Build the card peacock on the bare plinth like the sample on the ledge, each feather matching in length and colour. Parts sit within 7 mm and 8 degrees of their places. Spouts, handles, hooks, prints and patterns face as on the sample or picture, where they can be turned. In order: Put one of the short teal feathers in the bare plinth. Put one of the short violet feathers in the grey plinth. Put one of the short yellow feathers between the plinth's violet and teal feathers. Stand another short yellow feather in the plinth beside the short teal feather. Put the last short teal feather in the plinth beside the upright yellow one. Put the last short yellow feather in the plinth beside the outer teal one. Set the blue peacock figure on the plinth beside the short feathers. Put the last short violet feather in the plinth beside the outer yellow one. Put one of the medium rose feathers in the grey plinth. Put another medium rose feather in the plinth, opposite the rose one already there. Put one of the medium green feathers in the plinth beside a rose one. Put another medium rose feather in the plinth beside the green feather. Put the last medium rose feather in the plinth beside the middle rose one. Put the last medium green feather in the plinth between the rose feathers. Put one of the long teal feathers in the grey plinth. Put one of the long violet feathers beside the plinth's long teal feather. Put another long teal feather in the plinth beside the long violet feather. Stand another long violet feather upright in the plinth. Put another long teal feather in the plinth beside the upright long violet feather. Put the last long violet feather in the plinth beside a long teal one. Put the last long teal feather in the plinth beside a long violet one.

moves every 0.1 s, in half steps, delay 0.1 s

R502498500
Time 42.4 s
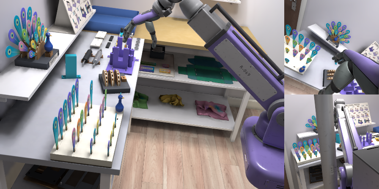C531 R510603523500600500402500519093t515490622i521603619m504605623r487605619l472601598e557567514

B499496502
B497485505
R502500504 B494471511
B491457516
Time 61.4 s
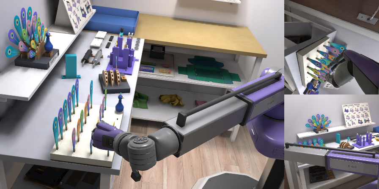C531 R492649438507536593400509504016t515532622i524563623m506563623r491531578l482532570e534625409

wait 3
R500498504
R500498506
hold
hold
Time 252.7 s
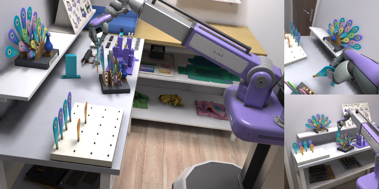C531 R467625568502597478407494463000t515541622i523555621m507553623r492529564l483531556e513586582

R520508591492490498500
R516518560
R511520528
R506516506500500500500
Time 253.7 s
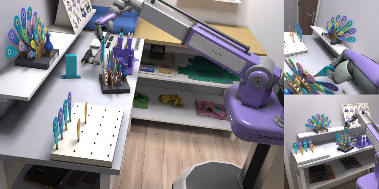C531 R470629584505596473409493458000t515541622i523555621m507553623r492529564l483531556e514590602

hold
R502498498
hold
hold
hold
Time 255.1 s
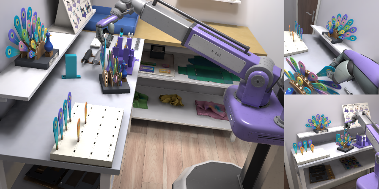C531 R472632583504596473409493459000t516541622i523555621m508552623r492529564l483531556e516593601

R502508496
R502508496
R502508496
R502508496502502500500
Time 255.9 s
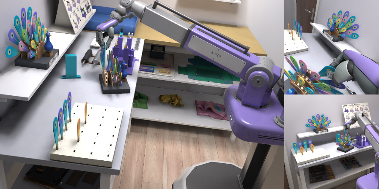C531 R472636581505596474408494461000t516541622i523555621m508552623r492529564l483531556e516596599

hold
R502498500
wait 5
Rt501508497i500498500m499495498r500500499
R500500502t500501500i500499500m500501500r500500501
R500500504t500499500i500501500r499500500
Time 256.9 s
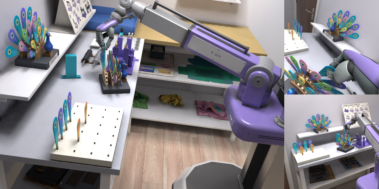C531 R472636581505596474408494461000t516541622i524555621m508552623r492529564l483531556e516596599

Rr500500499
R502500502t500499499i500501500m500501499r500500499
R502500502i500502501m500501500
Rt500495500i500505501m500505500r500500501l500500501
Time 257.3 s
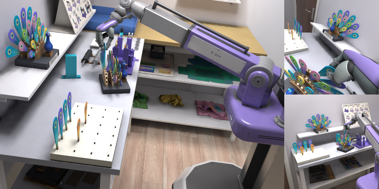C531 R472636582505596474408494461001t516539622i524556622m508554623r492529564l483531556e516596599

R500496504t499493500i500507501m500509500r500501505l500500502
R500478504i500505501m499507500r500501506l499500507
R500458506i500502500l500501510
R500444502t500499500r499502508l499501508
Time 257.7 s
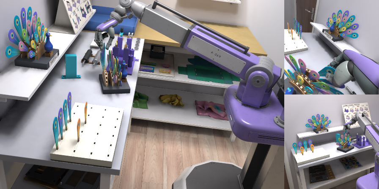C531 R472634582505596474408494461015t515533622i524563623m507562623r492529569l482531560e516593600

R498440490500502500500r499502507
R491454454502504498500r500501504l500501502
R484470418506506500500r500501503l500501505
R481488393510510500500
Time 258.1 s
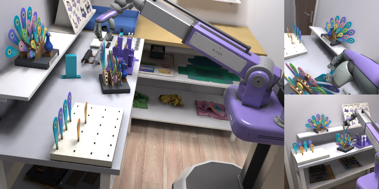C531 R471624579505597474408495462015t515532622i524562622m507562623r491531576l482532566e515586597

R481498383512512500500l500500503
R481504379514514500500
R481506379514514502500
R481508379514514502500
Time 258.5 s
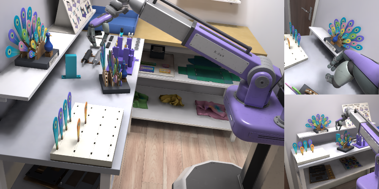C531 R466624557504598482405498469015t515532622i524562622m507562623r491532578l482532570e513584573

R479508381514514500500
R479508381514514500500
R481508383512514502500
R481508383512514502500
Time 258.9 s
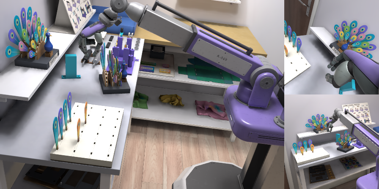C531 R461626530502600493402501480015t515532622i524562622m507562623r491532578l482532570e510584540

R481508381514514500500
R479508383514514500500
R479508383514514502500
R481512383512514502500
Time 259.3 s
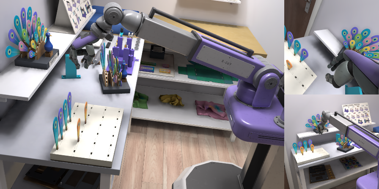C531 R457628509502600502401502489015t515532622i524562622m507562623r491532578l482532570e507585519

R483516389510512500500
R486520412508508500500
R490520436
R495520464
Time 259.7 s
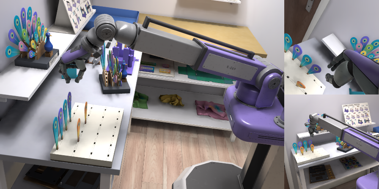C531 R453631487502600510400502498015t515532622i524562622m507562623r491532578l482532570e503587495

R498518482
R500510496
hold
hold
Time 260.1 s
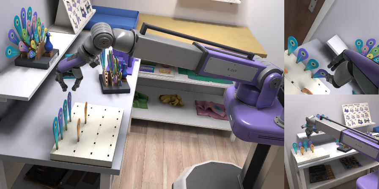C531 R452635481502599510400502498015t515532622i524562622m507562623r491532578l482532570e502591490

hold
hold
hold
R502496504
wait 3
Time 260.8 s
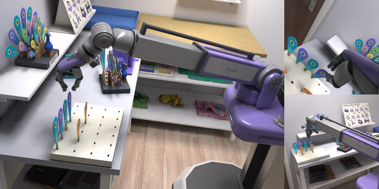C531 R452635482501600510400502498015t515532622i524562622m507562623r491532578l482532570e502591490

R504510502
R504524502t500502500i500501500m500498500
R504538502t500505500i500498500m500495500
R502544502
R502536502t500504500m500495500
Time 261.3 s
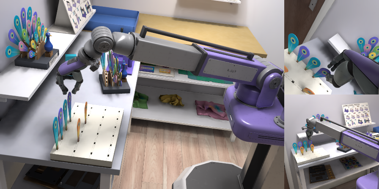C531 R452640482501600510400502498013t515534622i524563623m507560623r491532578l482532570e502595490

R502524502t500504500i500497499m500495500
Rt500504500i500496499m500495500
Rt500504500i500498500m500495500
Rt500504500i500501500
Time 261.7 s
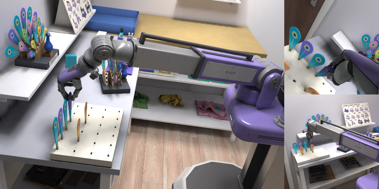C531 R452646482501599510400502498002t515539622i524559622m507554623r491532578l482532570e503600490

R502498500t500499500m499500500
Ri500498499
Ri500496499
Ri500498500
Ri500502501
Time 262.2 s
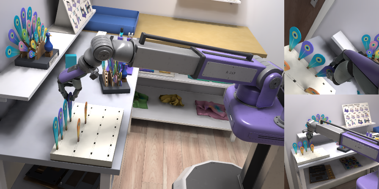C531 R452646482501600510400502498002t515538622i524557621m506553623r491532578l482532570e503600490

Ri500502501
Ri500498500
Ri500496499
Ri500496499
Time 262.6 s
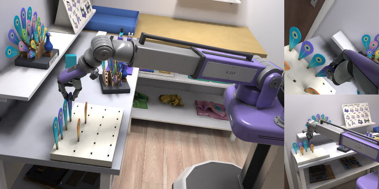C531 R452646482501600510400502498002t515538622i524557622m506553623r491532578l482532570e503600490

Rt500501499m500499499
Rt501507497m500496498r500499498l501500500
Rt501513495i499496499m500493497r500499496l501499497
Rt502516494i498494498m500492496l502499496
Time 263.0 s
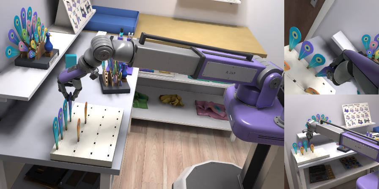C531 R452646482501600510400502498000t515539621i524554621m506553623r491531578l482532570e503600490

Rt501514495r500499496
R502496502502502502500i498493498r500499496l502500496
R502490502r500499496l501499496
R502476502r500499496l501499496
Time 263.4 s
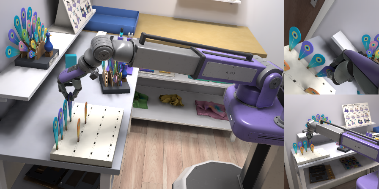C531 R452646482501599510400501498000t516541622i523554621m507552623r492530574l483531566e503600490

R502462504t501514494r500499496l501499496
R506450510
R507444522500498500500i500495498r500499496l501500497
R515446552500494500500
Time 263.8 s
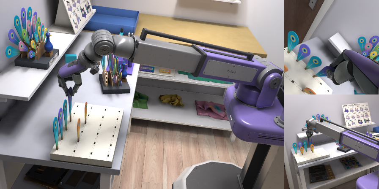C531 R452640482501599511400501499000t515540622i523553621m507552622r492529570l484530560e503594490

R524454585500492500500r500499496
R529462603500488500500r500500496l500501499
R531472611500486500500
R531476613500486500500
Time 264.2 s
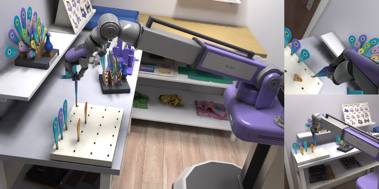C531 R456630497500599511400501493000t515540622i524553621m507552623r492528567l484530558e507587504

R531480615500486500500
R531480613500486500500m498492496r500500497
R531480613500486500500
R531480611500486500500
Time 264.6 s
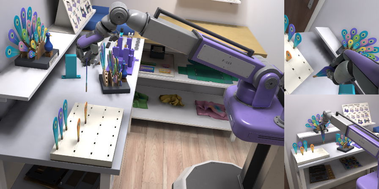C531 R463626522498599510402500482000t515540622i524553621m506552623r492529565l483531557e515583531

R531480611502486500500
R531480613502486500500
R531482613500486500500
R529486609500488500500
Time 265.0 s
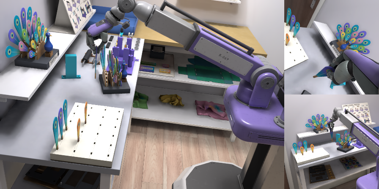C531 R468622542497599511404500473000t515540622i524553621m505552623r492528565l483531557e519581547

R529492605502490500500
R524504587502492500500
R516516562
R509520532
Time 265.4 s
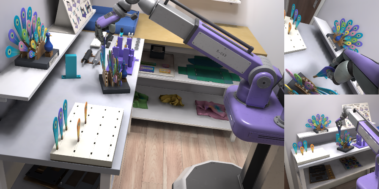C531 R474621562496599511406500465000t515540622i524553621m505552623r492528565l483531557e524580566

R504518512
R502510502
hold
hold
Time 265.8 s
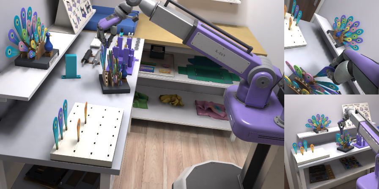C531 R475625566496599511406500465000t515540622i524553621m505552623r492528565l483531557e524584569

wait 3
R502500500
hold
hold
R502498500
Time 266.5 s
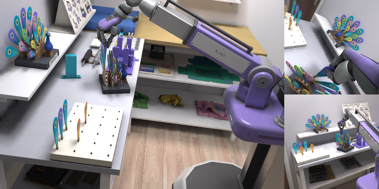C531 R475625566496599511406500465000t515540622i524553621m505552623r492528565l483531557e524584569

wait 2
R504500500
R508500500
R510502500
R510504502m500493497
R506508502
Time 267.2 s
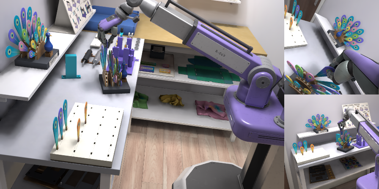C531 R476626566496599511406500465000t515540622i524553621m505552623r492528565l483531557e526584569

R502508502
R502508500
R502508500
R502510500
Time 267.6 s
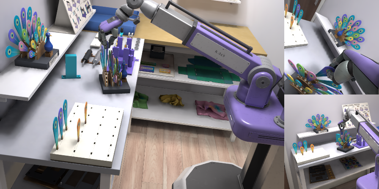C531 R476628566496599511406500465000t515540622i524553621m506552623r492528565l483531557e526586569

R502498500
hold
hold
hold
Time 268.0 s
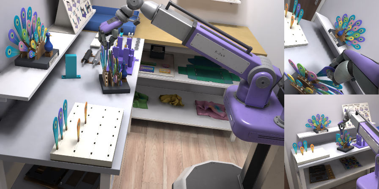C531 R476628566496599511406500465000t515540622i524553621m506552623r492528565l483531557e526586569

R500498502
hold
hold
R502492500
R502484500
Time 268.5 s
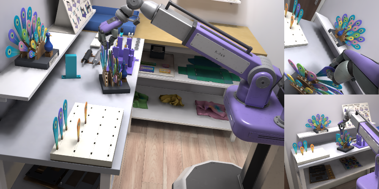C531 R476628566496599511406500465000t515540622i524553621m506552623r492528565l483531557e526586569

R502482502
R502490502
hold
hold
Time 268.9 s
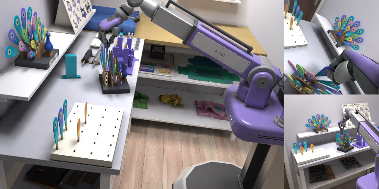C531 R476626566496599511406500465000t515540622i524553621m506552623r492528565l483531557e526584569

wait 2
R502502504
R502504506
R500506504
R500508502
